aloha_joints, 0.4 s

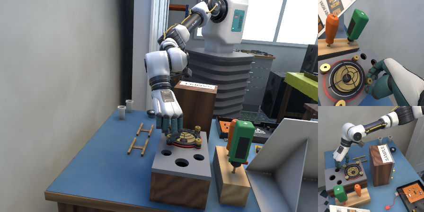R joints 20 57 55 65 -54 -21, 429 -691 139, 0 0 -100, 98 -21 0, 18, tips 15 30 125, 24 63 125, 7 63 126, -10 40 65, -21 39 59. Torso joints 440. Base. Camera 879 -1057 456, -76 54 -36, 55 83 7
[0.349, 0.999, 0.956, 1.130, -0.942, -0.372, 0.19, 0.015, 0.030, 0.125, 0.024, 0.063, 0.125, 0.007, 0.063, 0.126, -0.010, 0.040, 0.065, -0.021, 0.039, 0.059, 0.440, 0.000, 0.000, 0.000]

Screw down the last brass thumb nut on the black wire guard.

[0.249, 0.992, 1.080, 0.934, -0.892, 0.022, 0.05, 0.016, 0.042, 0.121, 0.023, 0.058, 0.124, 0.006, 0.057, 0.123, -0.010, 0.041, 0.063, -0.021, 0.040, 0.057, 0.440, 0.000, 0.000, 0.000]
